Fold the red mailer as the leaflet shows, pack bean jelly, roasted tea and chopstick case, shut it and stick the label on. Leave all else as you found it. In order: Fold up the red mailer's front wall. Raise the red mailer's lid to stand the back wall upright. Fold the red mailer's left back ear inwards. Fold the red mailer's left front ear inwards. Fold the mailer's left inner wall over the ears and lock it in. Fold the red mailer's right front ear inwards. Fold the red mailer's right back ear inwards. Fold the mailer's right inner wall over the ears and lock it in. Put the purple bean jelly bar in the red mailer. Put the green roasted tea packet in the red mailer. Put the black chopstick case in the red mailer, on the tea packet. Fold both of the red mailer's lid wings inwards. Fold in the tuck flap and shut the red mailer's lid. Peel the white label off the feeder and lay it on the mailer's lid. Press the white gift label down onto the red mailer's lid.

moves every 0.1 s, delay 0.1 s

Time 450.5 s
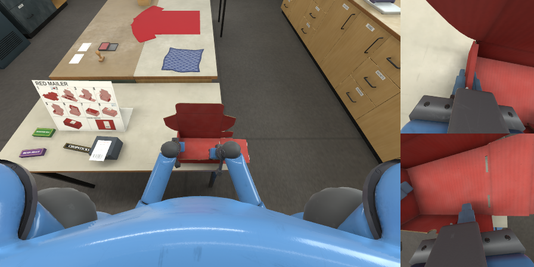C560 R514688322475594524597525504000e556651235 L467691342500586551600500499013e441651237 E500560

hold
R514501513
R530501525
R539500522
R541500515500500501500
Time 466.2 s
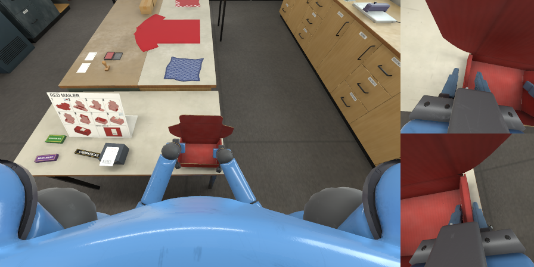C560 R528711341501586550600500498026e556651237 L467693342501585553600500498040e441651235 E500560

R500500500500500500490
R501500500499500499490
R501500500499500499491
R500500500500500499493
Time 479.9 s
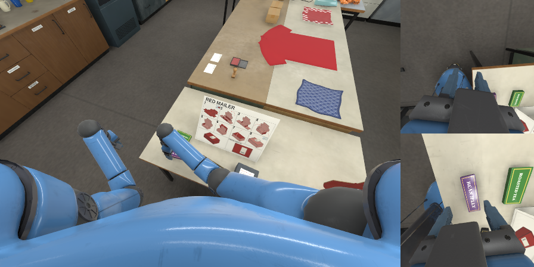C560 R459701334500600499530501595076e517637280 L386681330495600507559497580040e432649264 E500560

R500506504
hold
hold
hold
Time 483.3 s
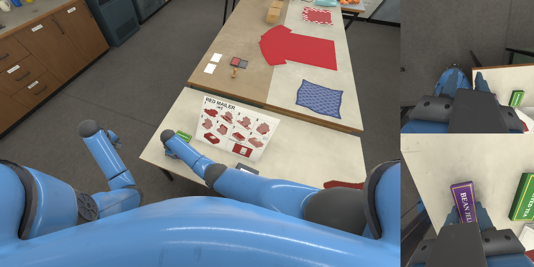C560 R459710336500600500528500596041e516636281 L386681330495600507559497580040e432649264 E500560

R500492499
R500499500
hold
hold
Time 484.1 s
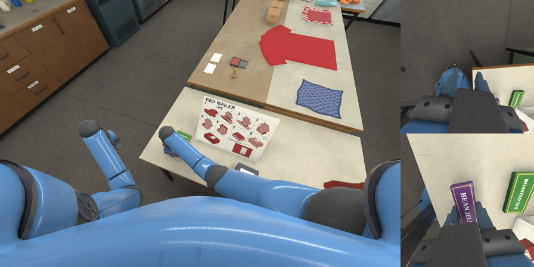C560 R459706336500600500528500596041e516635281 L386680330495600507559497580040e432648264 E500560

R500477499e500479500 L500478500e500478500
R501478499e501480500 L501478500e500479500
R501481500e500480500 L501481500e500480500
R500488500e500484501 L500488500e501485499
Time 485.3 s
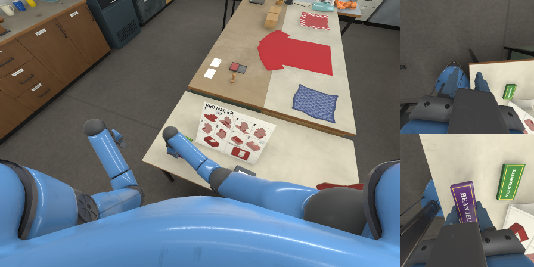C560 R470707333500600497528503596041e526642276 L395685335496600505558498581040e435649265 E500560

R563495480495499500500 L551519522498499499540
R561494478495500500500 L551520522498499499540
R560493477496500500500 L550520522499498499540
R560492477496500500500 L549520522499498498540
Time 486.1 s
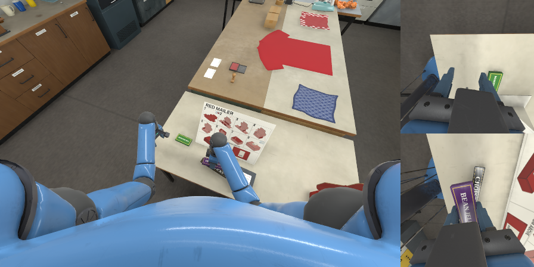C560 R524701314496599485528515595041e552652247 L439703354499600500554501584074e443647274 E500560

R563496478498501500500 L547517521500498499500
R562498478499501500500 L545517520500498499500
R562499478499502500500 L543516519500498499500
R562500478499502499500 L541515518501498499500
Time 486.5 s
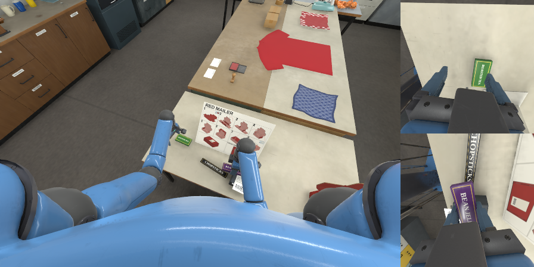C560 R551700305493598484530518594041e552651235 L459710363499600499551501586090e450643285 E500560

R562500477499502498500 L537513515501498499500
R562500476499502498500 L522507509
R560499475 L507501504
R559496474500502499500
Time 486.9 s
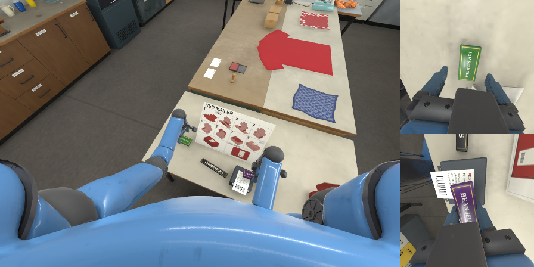C560 R578700294493598483532518593041e545651233 L470714367500600499550501587090e454639291 E500560

R558494473501502499500
R556494473501502499500
R556493473501502498500
R555493472502502499500 L500500500
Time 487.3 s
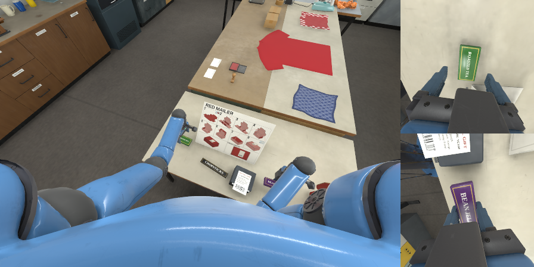C560 R604697283493599486536515592041e546651241 L470714368500600500550500587090e454639291 E500560

R554493472503502499500
R553494472503501498500
R552495471503501498500
R551498472503501498500
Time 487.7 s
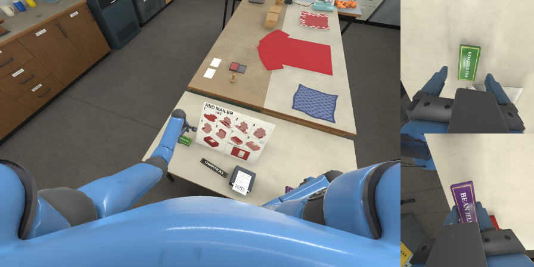C560 R627695271494599492538510592041e557652248 L470714367500600500550500587090e454639291 E500560

R550501473503501498500
R549503473503501498500
R547506473502500497500
R545508474502500497500
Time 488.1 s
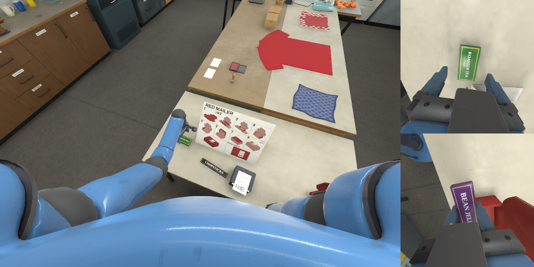C560 R648697259496600497539505592041e572650249 L469714367500600500550500587090e454639291 E500560

R543509474502500498500
R541510474502500498500
R536510476502501497500
R522506485
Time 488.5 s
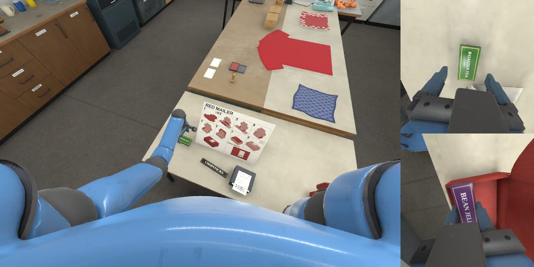C560 R666702248499600500540500592041e586645247 L469714367500600500550500587090e454639291 E500560

R508501494
R501499499
hold
hold
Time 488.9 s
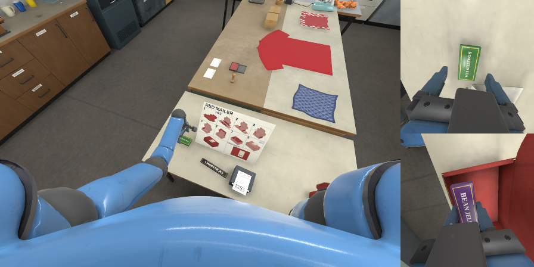C560 R668702247500600500540500591041e588644246 L470714367500600500550500587090e454639291 E500560

hold
hold
hold
L500499499
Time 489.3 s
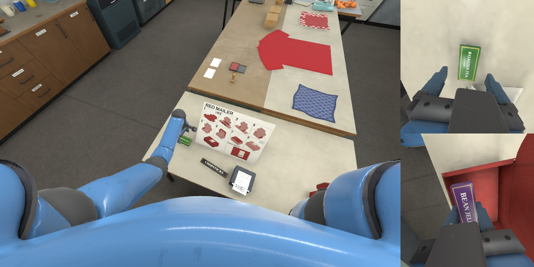C560 R668703247500600500540500591041e588644246 L469714368500600500550500587090e454639291 E500560

hold
hold
hold
R501515501500499500500
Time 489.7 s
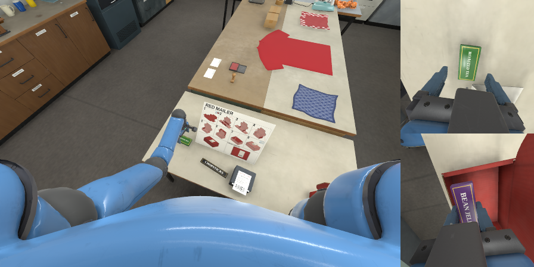C560 R668702247500600500540500591041e588644246 L470714367500600500550500587090e454640291 E500560

R502531502
R502536502
R502534502
R501531502
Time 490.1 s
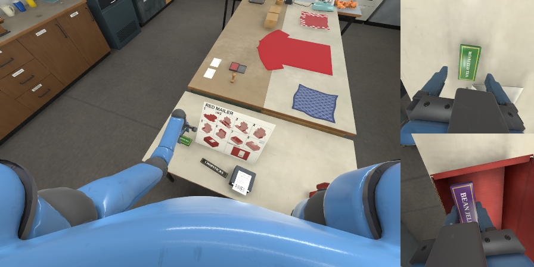C560 R669718248499600500540500592041e590643247 L470714367500600500550500587090e454640291 E500560

R501526501500499499500
R500519500
R500513500500500500511
R500506500
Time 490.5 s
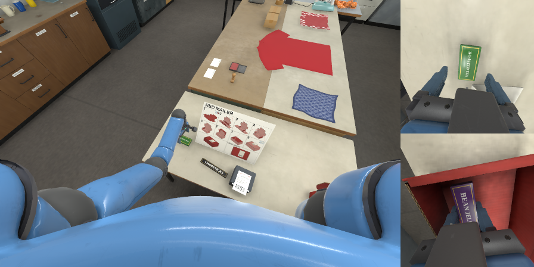C560 R669727248500600500539500592041e594642247 L470714367500600500550500587090e454640291 E500560

hold
hold
hold
hold
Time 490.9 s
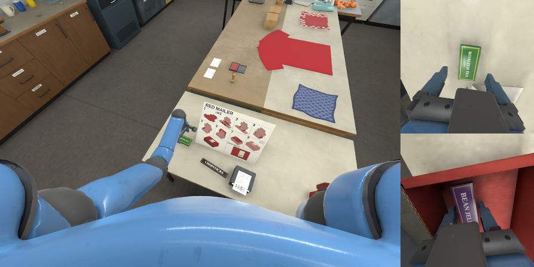C560 R669727248500600500539500592052e594642247 L470714367500600500550500587090e454640291 E500560

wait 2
R500486499 L499513502500496500500
R500471499 L498525504500493500500
R499465497 L498524503500495500500
R497465495 L499518501
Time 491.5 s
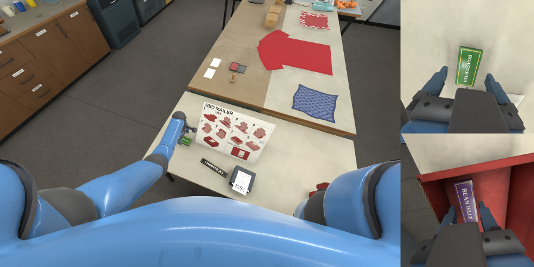C560 R669717247500600500539500592052e590643247 L469722368500600499544501590090e454637295 E500560

R497464493 L500516500
R494466494500500500500 L500514499
R477474506498503498500 L500508500
R460482519496505496514
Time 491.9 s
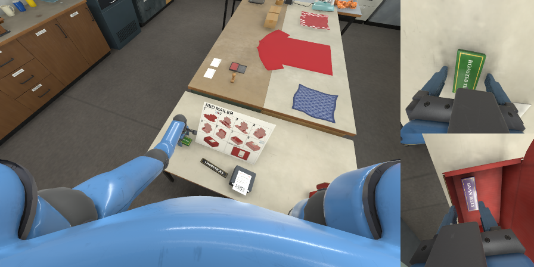C560 R664703247502600499541500591052e582646247 L469728368500600500544501590090e455635298 E500560

R451490528495504497500
R449496532494504499500
R448500532494503500500
R447503531495502501500
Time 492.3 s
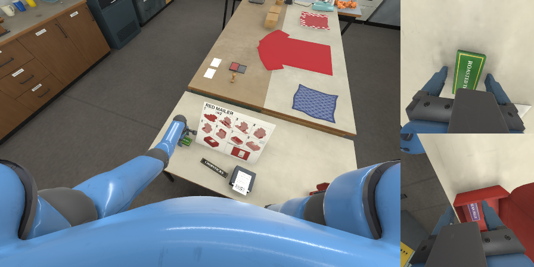C560 R642700260505599490546506589066e562651248 L469728368500600500544500590090e455635298 E500560

R446504529495502503500
R445504528495503504500
R444504528496503504500
R444504529497503504500
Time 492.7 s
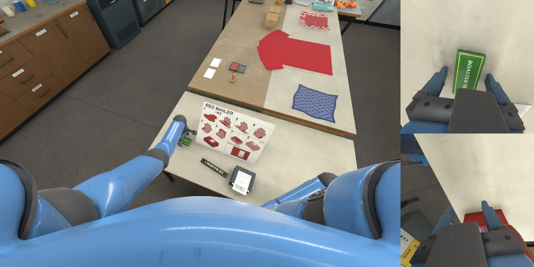C560 R618702273501598482549515586066e548652244 L469728368500600500544500590090e455635298 E500560

R444503530497503504500
R445502531498502503500
R446502531501502502500
R446501531503502502500
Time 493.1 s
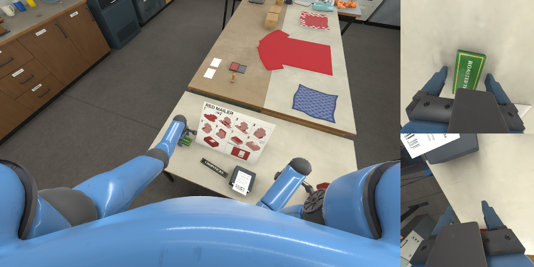C560 R594703286497598480551519584066e544651236 L469728368500600500544500590090e455635298 E500560

R446500529505502501500
R445499526507501499500
R445499523508501499500
R445500520508501499500
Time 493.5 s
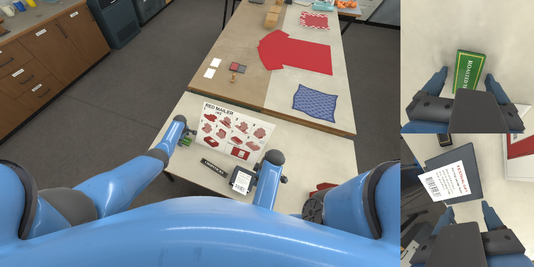C560 R570703298499599488553511584066e547650228 L469728368500600500544500590090e455635298 E500560

R445503519509501500500
R446506518508501501500
R449509519506502501500
R452513521504502501500
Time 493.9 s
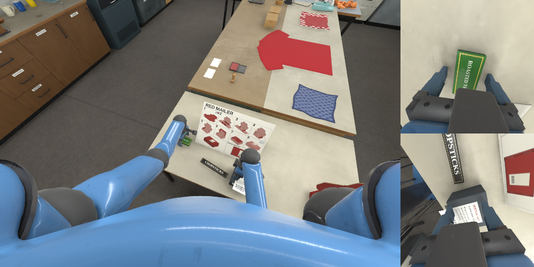C560 R546705306500600499555501584066e554650227 L469728369500600500544500590090e455635298 E500560

R454516521
R456517520501501501500
R458516519500502501500
R462514516500502500500 L500499499500500500460
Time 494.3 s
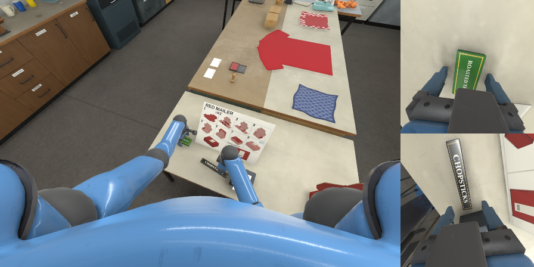C560 R527712315500600500556500583066e555651239 L469728368500600500544500590090e455635298 E500560

R476508510500501500500 L500499499500500500460
L500500500500500500460
hold
L500499500501500500460
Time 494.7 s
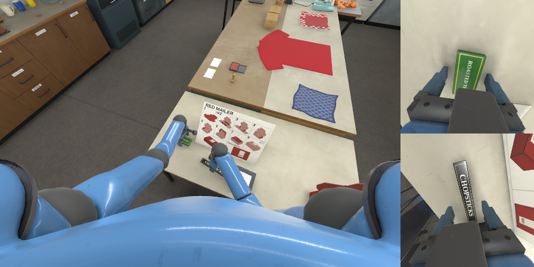C560 R521714317500600500557500582066e553652244 L469728368500600500544500590073e455635298 E500560

L500499499500500500460
L500500499500500500460
L500500500500500500490
L500500500500500500490
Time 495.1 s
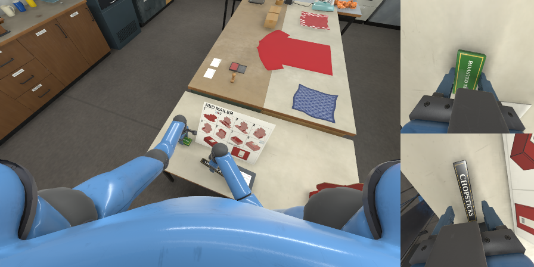C560 R521714317500600500557500582066e553652244 L469728368500600500544500590054e455635297 E500560

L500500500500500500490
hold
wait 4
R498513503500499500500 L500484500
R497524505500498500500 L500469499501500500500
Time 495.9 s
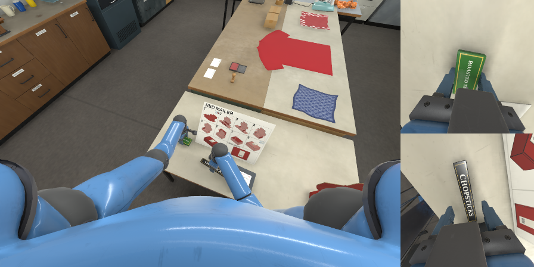C560 R521717318500600500557500582066e553652245 L469725368500600500544500590054e455636295 E500560

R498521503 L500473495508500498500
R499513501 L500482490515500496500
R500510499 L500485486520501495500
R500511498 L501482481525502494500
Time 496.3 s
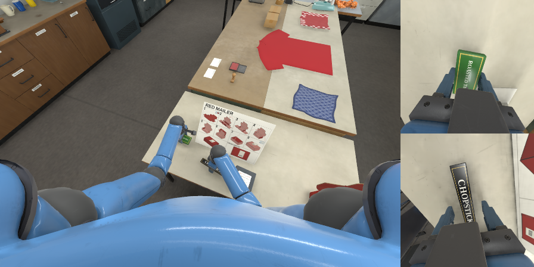C560 R520724318500600500556500583066e552652246 L469715365505598520544480588054e450647275 E500560

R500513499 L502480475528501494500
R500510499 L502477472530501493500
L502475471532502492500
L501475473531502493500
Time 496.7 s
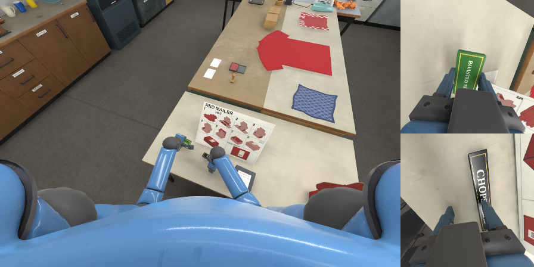C560 R520726320501600502556497583066e552652248 L470705353515578560541439568054e443652241 E500560

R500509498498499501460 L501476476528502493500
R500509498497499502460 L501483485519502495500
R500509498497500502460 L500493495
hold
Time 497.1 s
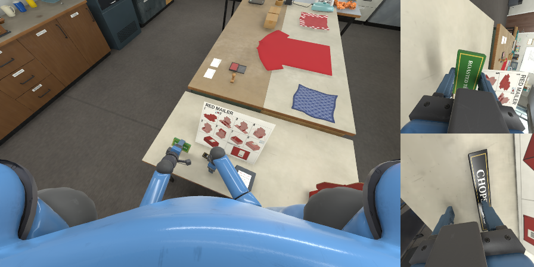C560 R520726320501600503556497583053e552652248 L470698346521557579538421547054e439648224 E500560

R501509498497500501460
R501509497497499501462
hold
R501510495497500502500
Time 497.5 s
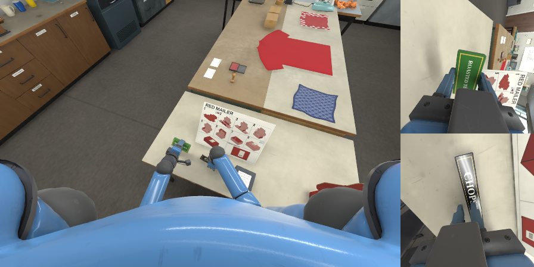C560 R520726320501600502555497583008e552652247 L470698345521557579538421548054e439648223 E500560

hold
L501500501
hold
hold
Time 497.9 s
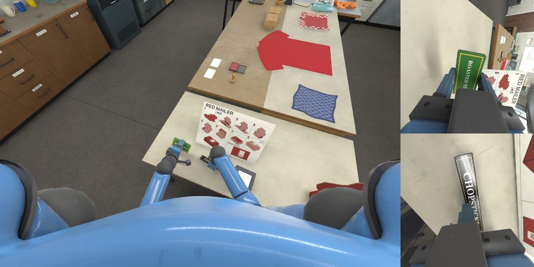C560 R520726320500600501555499583000e552652248 L470698345521557579538421548054e439648223 E500560

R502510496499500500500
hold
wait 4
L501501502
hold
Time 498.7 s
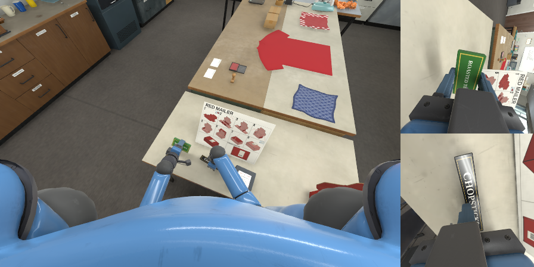C560 R520726320500600501555499583000e552652248 L470698345521557579538421548054e439648223 E500560

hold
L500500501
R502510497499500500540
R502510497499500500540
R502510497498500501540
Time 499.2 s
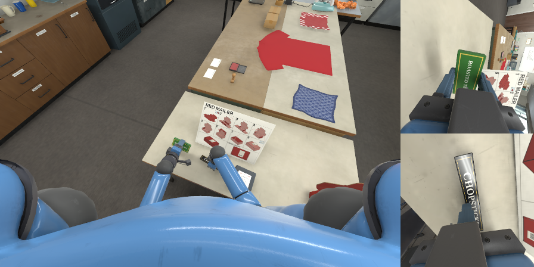C560 R520726320500600501555499583001e552652248 L470698346521557579538421548054e439649223 E500560

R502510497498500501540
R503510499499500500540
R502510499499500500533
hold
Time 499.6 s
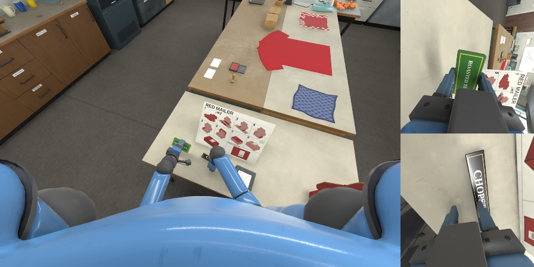C560 R520726320501600502555498583061e552652248 L470698346521557579538421547054e439649224 E500560

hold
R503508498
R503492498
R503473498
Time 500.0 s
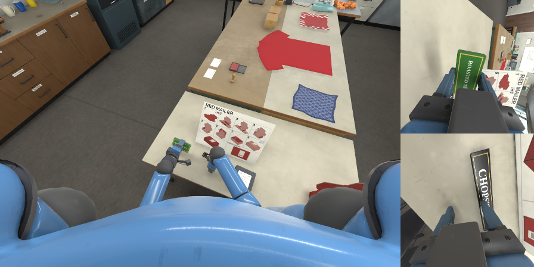C560 R521724319501600501555499583066e553652247 L470698345521557579538421548054e439648223 E500560

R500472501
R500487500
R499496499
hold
